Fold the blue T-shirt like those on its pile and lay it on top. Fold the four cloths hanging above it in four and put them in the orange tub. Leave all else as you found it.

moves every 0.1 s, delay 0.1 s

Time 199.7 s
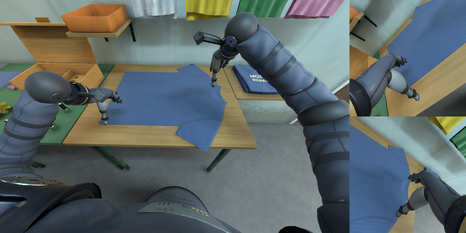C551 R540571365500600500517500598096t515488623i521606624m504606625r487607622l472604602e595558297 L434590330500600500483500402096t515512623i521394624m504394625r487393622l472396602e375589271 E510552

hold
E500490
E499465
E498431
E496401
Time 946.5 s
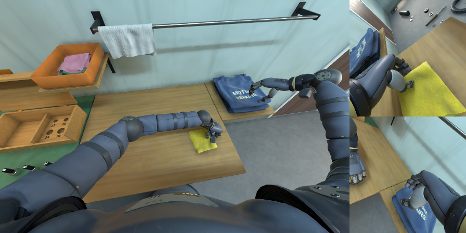C554 R603606358483598511431480570036t515521625i521572626m504572625r488573622l472575610e623586263 L553658327493600498402493479028t515475624i521432625m504431625r487431622l472429609e457592303 E497554

hold
L499500500t500498500i500501500r500506500l500506500
L498500499t501493499i500503500m500502500
L497500499t500499500i501500500m500501500
Lt500495499i500503500m500502500r500502500l501503500
L498500500t501490498i500506499m500503499r500502500
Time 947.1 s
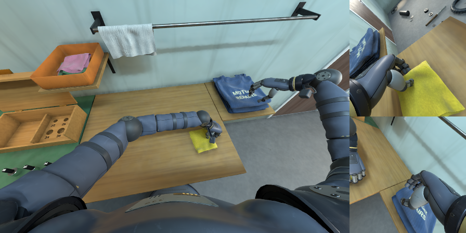C554 R603606358483598511431480570036t515521625i521572626m504572625r488573622l472575610e623586263 L552658326493600499402493479023t515471624i521433625m504432625r487436622l472434609e456592303 E497554

Lt501485496i499509498m500505499
L498500500t501487496i499507498m500505499r500502500l500502500
L498500499t501491497i500506498m500504499r500503500l500503500
L498500499m500503500
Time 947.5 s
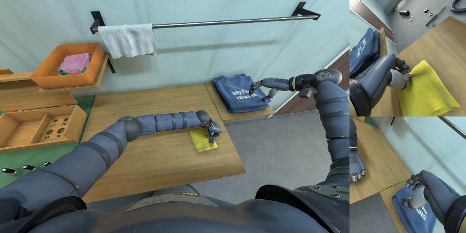C554 R603606358483598511431480570036t515521625i521572626m504572625r488573622l472575610e623586263 L551658326493600499402493479005t516459621i520440624m504437624r487438622l473437609e455592303 E497554

L498500499t500495499m500502500l500502500
L498501500i500505499m500502500r500502500
L498501500t500494499i499506499l500502500
Lt500494498m500502499r500502500
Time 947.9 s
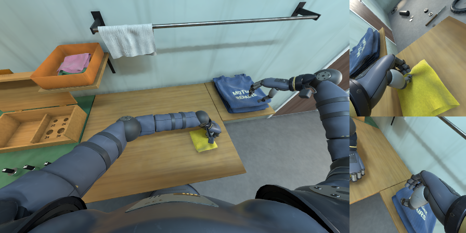C554 R603606358483598511431480570036t515521625i521572626m504572625r488573622l472575610e623586263 L551658326493600499402493479003t516458621i521440624m504440624r487441622l473439609e455592303 E497554

Lt500493498i499508498m500503499r500502500l500502500
L499500500r500502500l500502500
hold
L499501500t501492497m500503499r500502499
Li500509497l500501500
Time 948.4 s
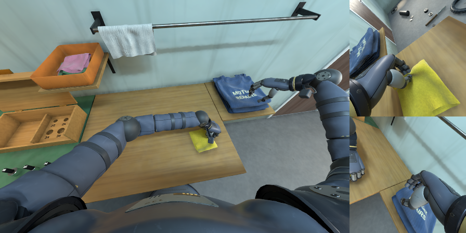C554 R603606358483598511431480570036t515521625i521572626m504572625r488573622l472575610e623586263 L550658326493600499402493479002t516457622i520440625m504441624r487444622l472442609e454592303 E497554

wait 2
L498496500
L497491500
L495485499m500503500
L494480498
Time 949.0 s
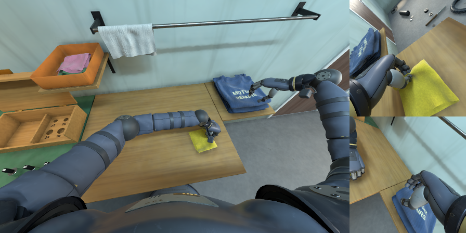C554 R603607358483598511431480570036t515521625i521572626m504572625r488573622l472575610e623586263 L549655326493600499402493479001t516458622i521441625m504442624r487444621l472443609e453592304 E497554

L491479498500500499500r500501500
L489480498500500498500t501491497r500502500l500501500
L488480498500500498500i500509498m500503499
L488480498501500498500
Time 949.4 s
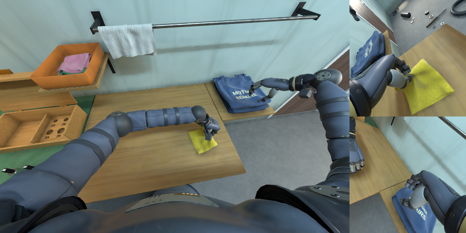C554 R603606358483598511431480570036t515521625i521572626m504572625r488573622l472575610e623586263 L545647325495600499402495479001t516458622i521441625m504442625r487445621l472443609e447589306 E497554

L488481498501500497500t501490496i500509497l500501500
L488481498500500497500i499509497m500503499r501502500
L487481499500499497500l500501500
L487481499500498497500e482492503
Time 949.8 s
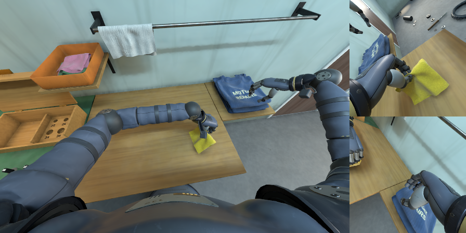C554 R603606358483598511431480570036t515521625i521572626m504572625r488573622l472575610e623586263 L540638324500600500402500479001t516458622i521442625m504443625r487446622l472445609e439587307 E497554

L487481499501498498500r500501500
L487482500501497498500t501489496
L486482500500497497500i500510497
L485482500500497497500m501503499
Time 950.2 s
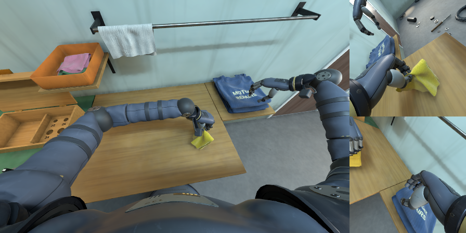C554 R603606358483598511431480570036t515521625i521572626m504572625r488573622l472575610e623586263 L534629324504600501403504474001t516458622i521442626m504443625r488447622l472445609e429584308 E497554

L485483500500496498500l500501500
L484485501501495498500t501488496
L483486503501494498500m500504499
L483486503500493498500r500501500
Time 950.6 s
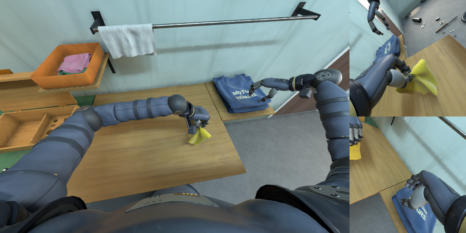C554 R603606358483598511431480570036t515521625i521572626m504572625r488573622l472575610e623586263 L528623325507600503405508469001t516458623i521442626m504443625r488447622l472446609e423583307 E497554

L484488503500493499500i499511496r500502500l500501500
L486490503501494499500t501487495
L489493503500495499500m500504498
L492496502500497499500
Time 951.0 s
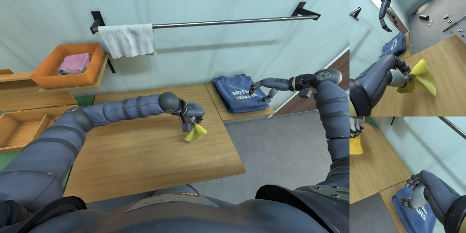C554 R603606358483598511431480570036t515521625i521572626m504572625r488573622l472575610e623586263 L521618327509599504409510459001t516458623i520442626m504444625r487448622l472447609e415582306 E497554

L496498501
hold
hold
hold
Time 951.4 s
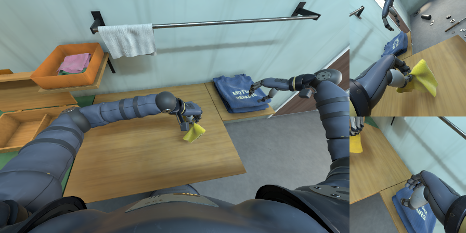C554 R603606358483598511431480570036t515521625i521572626m504572625r488573622l472575610e623586263 L520617327510599504410511458000t516458623i520442626m504444625r487448622l472447609e414582305 E497554

hold
hold
hold
hold
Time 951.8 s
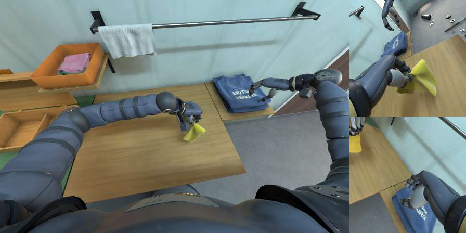C554 R603606358483598511431480570036t515521625i521572626m504572625r488573622l472575610e623586263 L520617327510599504410510458000t516458623i520442626m504444625r487448622l472447609e414582305 E497554

hold
hold
hold
B500500502
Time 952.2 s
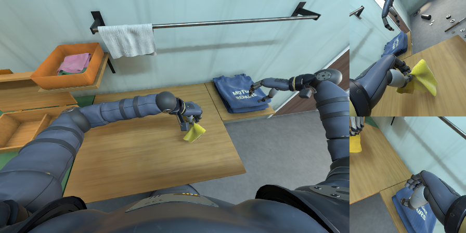C554 R603606358483598511431480570036t515521625i521572626m504572625r488573622l472575610e623586263 L520617327510599504410510458000t516458623i520442626m504444625r487448622l472447609e414582305 E497554

B500500513
B500500530
R498500501 L498500500500499500500 B500500543
B500500543
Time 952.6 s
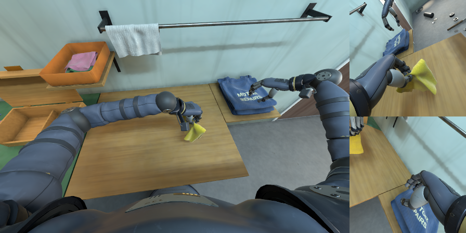C554 R603607358483598511432480570036t515521625i521572626m504572625r488573622l472575610e623586263 L520617327509599504410510458000t516458623i520442626m504444625r487448622l472447609e414582305 E497554

B500500531
hold
R503500498 L503499499
hold
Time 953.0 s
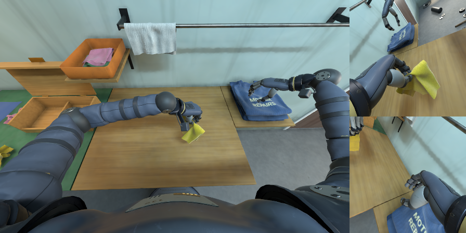C554 R603606358483598511431481570036t515521625i521572626m504572625r488573622l472575610e624586263 L520617327510599504410511457000t516458623i520442626m504444625r487448622l472447609e415582305 E497554

hold
hold
hold
hold
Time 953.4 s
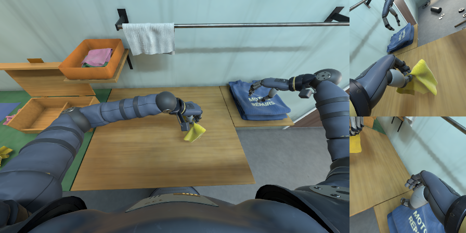C554 R603606358483598511431480570036t515521625i521572626m504572625r488573622l472575610e624586263 L520617327509599504410510457000t516458623i520442626m504444625r487448622l472447609e415582305 E497554

hold
hold
L493498503500498500500
L485496506500495500500
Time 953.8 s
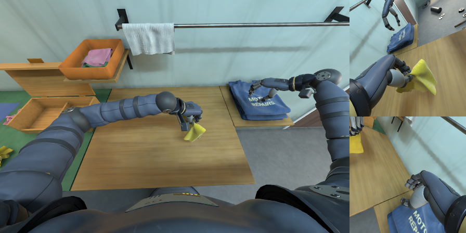C554 R603607358483598511431480570036t515521625i521572626m504572625r488573622l472575610e623586263 L519617327509599504411510456000t516458623i520442626m504444625r487448622l472447609e414581305 E497554

L476494509500492500500
L471492510500491500500
L468490512500490500500
L468489512500490500500
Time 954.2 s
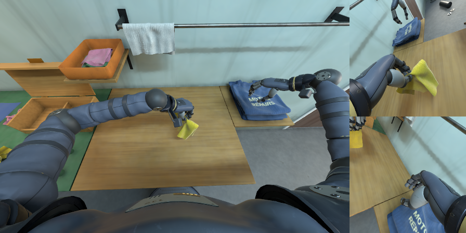C554 R603606358483598511431480570036t515521625i521572626m504572625r488573622l472575610e623586263 L508614332509599506417510445000t516458623i520442626m504444625r487448622l472447609e405580302 E497554

L468488511500490501500
L469487510500489501500
L469487510500489500500
L469486510500490500500
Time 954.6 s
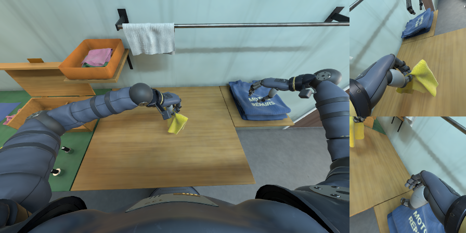C554 R603607358483598511431480570036t515521625i521572626m504572625r488573622l472575610e623586263 L496609336508599507426510434001t516458623i520442626m504444625r487448622l472447609e398577298 E497554

L469485508500490500500e481487490
L470484507500489500500
L470483506500489501500
L470483505500490501500
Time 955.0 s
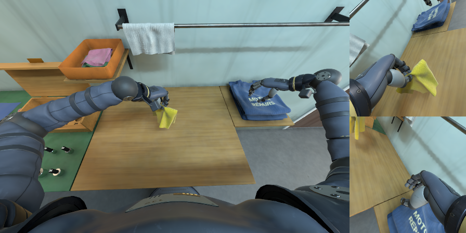C554 R603606358483598511431480570036t515521625i521572626m504572625r488573622l472575610e623586263 L483602340507599508437510423001t516458623i520442626m504444625r487448622l472447609e389573294 E497554

L470482505500490500500
L471480504500489500500
L472479503499489500500
L473477503500490500500
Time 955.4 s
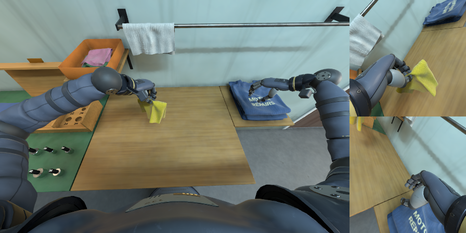C554 R603606358483598511431480570036t515521625i521572626m504572625r488573622l472575610e623586263 L468593342505600509452510413001t516458623i520442626m504444625r487448622l472447609e381567287 E497554

L474476503500490500500
L474477503500490501500
L474476502500490501500
L474476502500490500500e491484491
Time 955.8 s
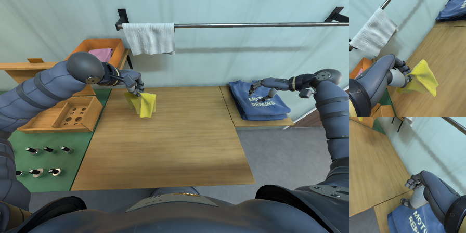C554 R603606358483598511431480570036t515521625i521572626m504572625r488573622l472575610e623586263 L457583343503599510465510407001t516458623i520442626m504444625r487448622l472447609e376561283 E497554

L475475502500491500500
L475475502500491500500
L475475503500491500500
L475475503499492500500
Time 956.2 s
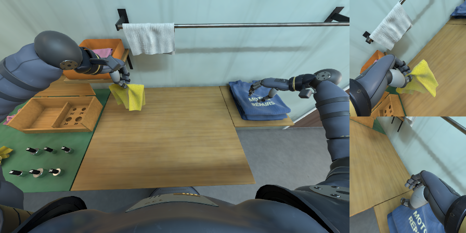C554 R603606358483598511431480570036t515521625i521572626m504572625r488573622l472575610e623586263 L447573344503599510477510403001t516458623i520442626m504444625r487448622l472447609e373557280 E497554

L475475503499493500500
L475475502500494500500
L476474502500494501500
L476474502500494501500
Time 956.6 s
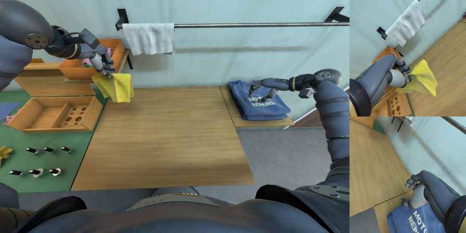C554 R603607358483598511431480570036t515521625i521572626m504572625r488573622l472575610e623586263 L436562345502600510487510401001t516458623i520442626m504444625r487448622l472447609e371552277 E497554

L477474502500494500500
L477473501500494500500
L477473502500494500500
L477473502500495500500
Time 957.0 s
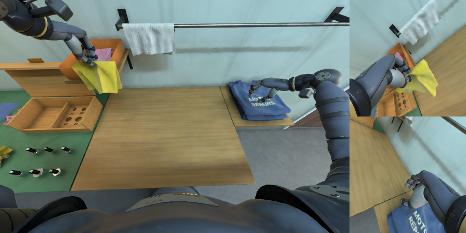C554 R603607358483598511431480570036t515521625i521572626m504572625r488573622l472575610e623586263 L426551346501600510496510401001t515458623i520442626m504444625r487448622l472447609e370548275 E497554

L476474503500495500500
L475475503500496501500e499489497
L474477505500497501500e499489497
L474479508500498500500
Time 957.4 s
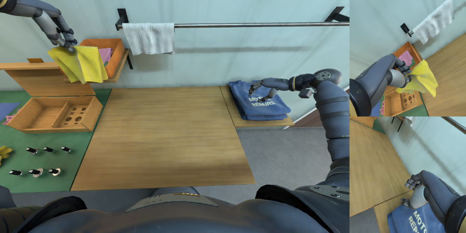C554 R603606358483598511431480570036t515521625i521572626m504572625r488573622l472575610e623586263 L414538348500600509503509400001t515458623i520442626m504444625r487448622l472447609e369542274 E497555

L476484516
L478489522
L482493525
L487495524501499501500
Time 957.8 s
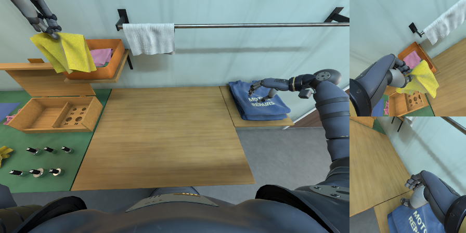C554 R603607358483598511431480570036t515521625i521572626m504572625r488573622l472575610e623586263 L404533356500600509503509400001t515458623i520442626m504444625r487448622l472447609e372540278 E497554

L491497518
L494498511
L496499506
hold
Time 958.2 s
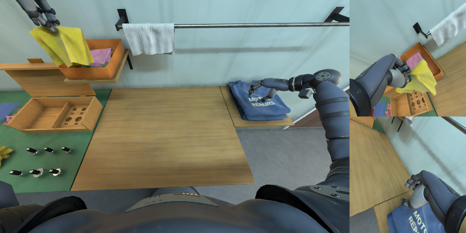C554 R603607358483598511431480570036t515521625i521572626m504572625r488573622l472575610e623586263 L401533362499600510504510401001t515458623i520442626m504444625r487448622l472447609e373540281 E497554

L500500500
hold
hold
hold
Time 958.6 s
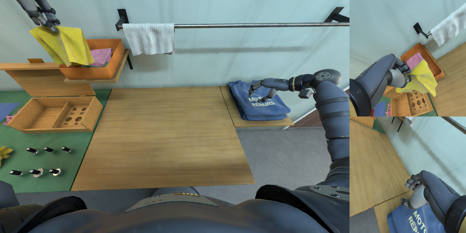C554 R603607358483598511431480570036t515521625i521572626m504572625r488573622l472575610e623586263 L401533362499599510504510401001t515458623i520442626m504444625r487448622l472447609e373540280 E497554

hold
hold
hold
hold
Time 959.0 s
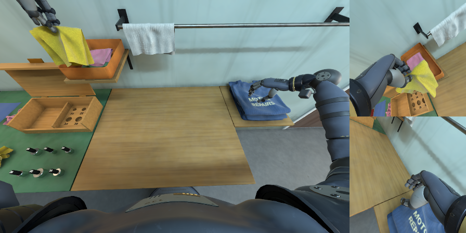C554 R603607358483598511431480570036t515521625i521572626m504572625r488573622l472575610e623586263 L401533362499599510504510401001t515458623i520442626m504444625r487448622l472447609e373540280 E497554

hold
hold
hold
hold
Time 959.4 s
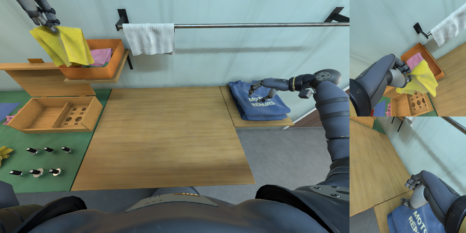C554 R603607358483598511431480570036t515521625i521572626m504572625r488573622l472575610e623586263 L401533362499599510504510401001t515458623i520442626m504444625r487448622l472447609e373540280 E497554

hold
hold
hold
hold
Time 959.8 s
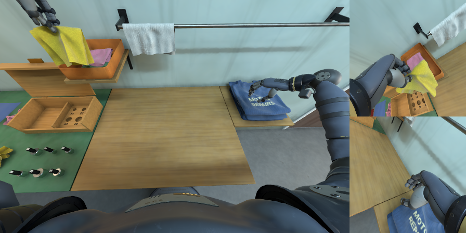C554 R603607358483598511431480570036t515521625i521572626m504572625r488573622l472575610e623586263 L401533362499599510504510401001t515458623i520442626m504444625r487448622l472447609e373540280 E497554

hold
hold
hold
hold
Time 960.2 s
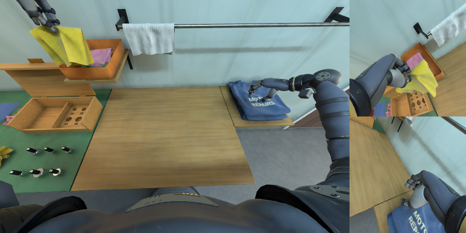C554 R603607358483598511431480570036t515521625i521572626m504572625r488573622l472575610e623586263 L401533362499599510504510401001t515458623i520442626m504444625r487448622l472447609e373540280 E497554

L499500503500501500500
L498500508
L498500513500502500500
L497501516500503500500
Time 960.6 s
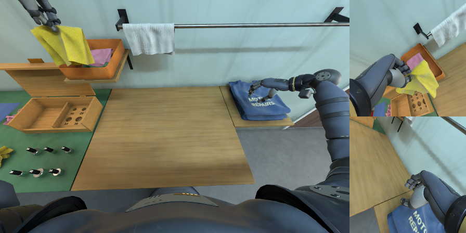C554 R603607358483598511431480570036t515521625i521572626m504572625r488573622l472575610e623586263 L401533364499600510503510401001t515458623i520442626m504444625r487448622l472447609e374540281 E497554

L497502517500503500500
L496502517500504500500
L496503517500504500500
L496504517501505500500
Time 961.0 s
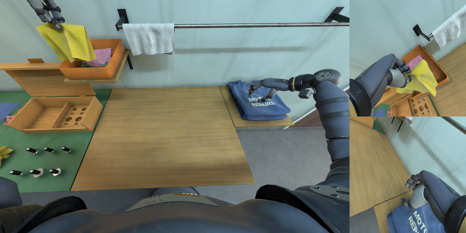C554 R603607358483598511431480570036t515521625i521572626m504572625r488573622l472575610e623586263 L399533372500600509497509400001t515458623i520442626m504444625r487448622l472447609e377539285 E497554

L496505516500506500500
L495506515500507500500
L496509514499507500500
L496512512498508501500
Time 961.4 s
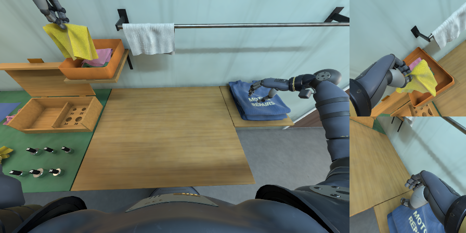C554 R603607358483598511431480570036t515521625i521572626m504572625r488573622l472575610e623586263 L398536379501600509488509401001t516458623i520442626m504444625r487448622l472447609e380539289 E497554

L497514511497507501500
L498515511497505500500
L499515510497502501500
L499515509497500501500
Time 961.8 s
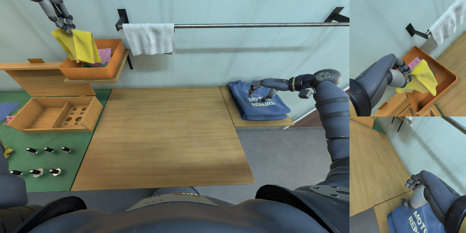C554 R603607358483598511431480570036t515521625i521572626m504572625r488573622l472575610e623586263 L397542384501600504479505402001t516458623i520442626m504444625r487448622l472447609e384539293 E497554

L500514510496500501500
L500512512496500501500
L500508515496500501500
L499505517497500501500
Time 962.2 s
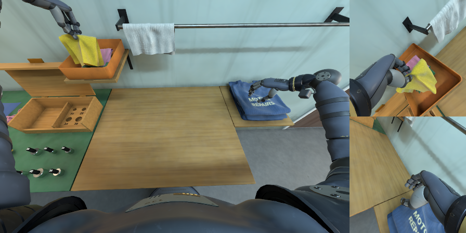C554 R603607358483598511431480570036t515521625i521572626m504572625r488573622l472575610e623586263 L396548388500600498479498402001t516458623i520442626m504444625r487448622l472447609e388539297 E497554

L500503516498500501500
L500501514498500501500
L499500510
L499500507
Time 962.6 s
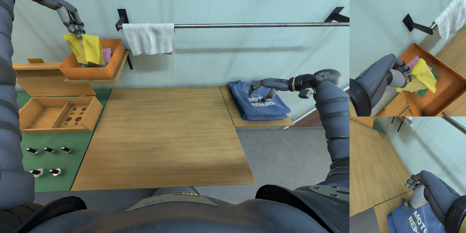C554 R603607358483598511431480570036t515521625i521572626m504572625r488573622l472575610e623586263 L396549395499600494479494402001t516458623i520442626m504444625r487448622l472447609e398534303 E497554

hold
hold
hold
L500500500
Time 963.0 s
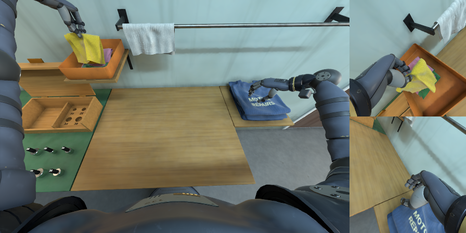C554 R603607358483598511431480570036t515521625i521572626m504572625r488573622l472575610e623586263 L396549396499600495479494402001t516458623i520442626m504444625r487448622l472447609e401532305 E497554

hold
hold
L500500500499500500500
hold
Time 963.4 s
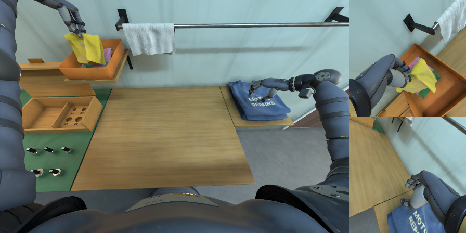C554 R603607358483598511431480570036t515521625i521572626m504572625r488573622l472575610e623586263 L396549396499600495479494402001t516458623i520442626m504444625r487448622l472447609e401532305 E497554

hold
L500499499
hold
hold
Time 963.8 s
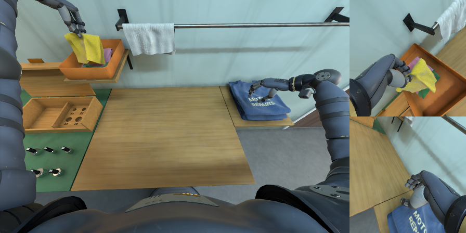C554 R603607358483598511431480570036t515521625i521572626m504572625r488573622l472575610e623586263 L396549396498600494479494402001t516458623i520442626m504444625r487448622l472447609e402531305 E497554

L500500500
hold
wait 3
L500501503501499500500
L501502506501498500500
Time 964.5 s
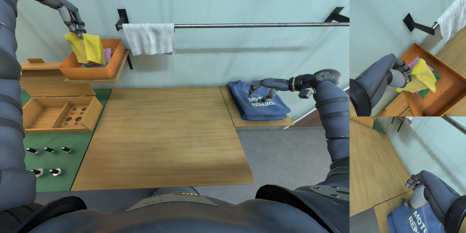C554 R603607358483598511431480570036t515521625i521572626m504572625r488573622l472575610e623586263 L396549396499600494479494402001t516458623i520442626m504444625r487448622l472447609e402531305 E497554

L502503509501498499500
L502504511502497499500
L502506513503497500500
L500507512504497500500
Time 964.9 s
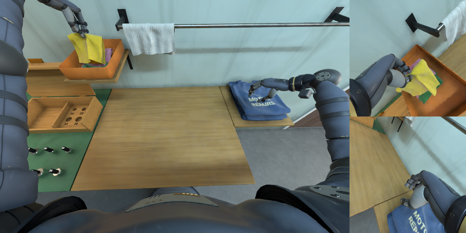C554 R603607358483598511431480570036t515521625i521572626m504572625r488573622l472575610e623586263 L397551400500600496483496402001t516458623i520442626m504444625r487448622l472447609e406530307 E497554

L500507511504498500500
L498509510504498500500
L499510510504498499500
L500510510504498499500
